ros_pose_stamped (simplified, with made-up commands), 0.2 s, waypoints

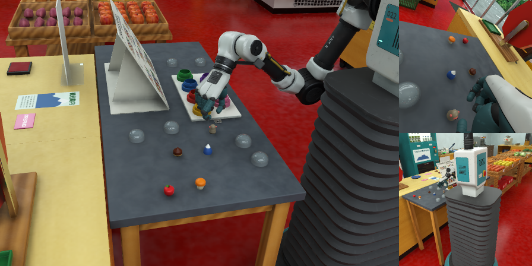R 454 -209 875, 0 1 -100, 83 55 1, 20, tips 17 22 107, 17 71 108, 6 44 74, -10 41 66, -21 39 59. Base. Camera 865 702 1463, -32 -78 -55, -94 34 5
pose: {position: {x: 0.4545, y: -0.2087, z: 0.8750}, orientation: {x: -0.472, y: -0.882, z: -0.005, w: 0.003}}
gripper: {position: 0.0202}
thumb: {thumb_x: 0.0170, thumb_y: 0.0222, thumb_z: 0.1069}
index: {index_x: 0.0167, index_y: 0.0713, index_z: 0.1079}
middle: {middle_x: 0.0064, middle_y: 0.0435, middle_z: 0.0742}
ring: {ring_x: -0.0096, ring_y: 0.0406, ring_z: 0.0657}
little: {little_x: -0.0214, little_y: 0.0394, little_z: 0.0594}
base: {forward: 0.0000, left: 0.0000, turn_left: 0.000}

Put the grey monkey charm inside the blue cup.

pose: {position: {x: 0.4545, y: -0.2053, z: 0.8745}, orientation: {x: -0.476, y: -0.879, z: -0.004, w: 0.003}}
gripper: {position: 0.0206}
index: {index_x: 0.0165, index_y: 0.0717, index_z: 0.1072}
middle: {middle_x: 0.0065, middle_y: 0.0434, middle_z: 0.0734}
ring: {ring_x: -0.0097, ring_y: 0.0406, ring_z: 0.0658}
little: {little_x: -0.0211, little_y: 0.0393, little_z: 0.0588}
base: {forward: 0.0001, left: 0.0000, turn_left: 0.000}
